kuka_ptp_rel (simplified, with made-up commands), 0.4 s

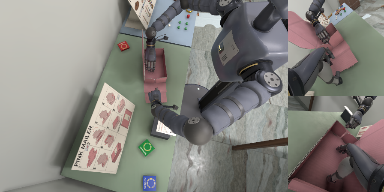R joints 43 53 -66 98 95 -54 -62, 443 -182 15, 2 2 -100, 1 100 2, 96, tips 15 -8 122, 22 106 124, 4 106 125, -13 107 122, -28 104 103. L joints 96 32 -147 97 19 21 49, 437 97 21, 0 -18 -98, 2 98 -18, 30, tips 16 -16 107, 16 -78 107, 6 -44 74, -10 -40 66, -22 -39 59. Torso joints 691. Base. Camera 546 470 973, -3 -38 -92, -100 6 1

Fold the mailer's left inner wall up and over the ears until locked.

R: PTP_REL {A1 -0.69, A2 -0.49, A3 0.24, A4 -0.85, A5 -0.18, A6 0.21, A7 -0.72}
R: SET_middle({middle_x 0.0, middle_y 1.0, middle_z 0.0})
L: PTP_REL {A1 -5.28, A2 0.11, A3 3.27, A4 -2.89, A5 -3.95, A6 -0.95, A7 1.44}
L: GRIP(30.5)
SET_torso({t1 6.0})
